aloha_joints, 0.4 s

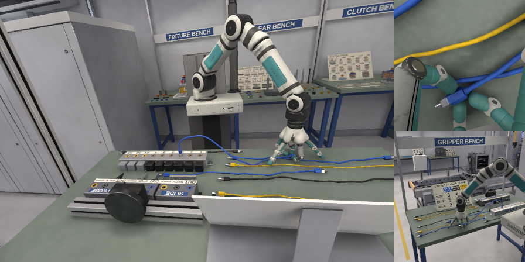R joints -44 41 100 0 39 -146, 449 384 2, 0 0 -100, -98 -18 0, 23, tips 0 -18 130, 112 -36 130, 12 16 132, -11 16 132, -111 -36 131. Torso joints 659. Base. Camera 1152 87 473, -90 -14 -41, -10 99 -11
[-0.777, 0.720, 1.746, 0.000, 0.677, -2.541, 0.15, 0.000, -0.018, 0.130, 0.112, -0.036, 0.130, 0.012, 0.016, 0.132, -0.011, 0.016, 0.132, -0.111, -0.036, 0.131, 0.659, 0.000, 0.000, 0.000]

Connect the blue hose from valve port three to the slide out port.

[-0.775, 0.721, 1.746, 0.008, 0.674, -2.549, 0.09, 0.000, -0.015, 0.133, 0.113, -0.037, 0.129, 0.009, 0.012, 0.133, -0.008, 0.011, 0.133, -0.112, -0.037, 0.129, 0.659, 0.000, 0.000, 0.000]
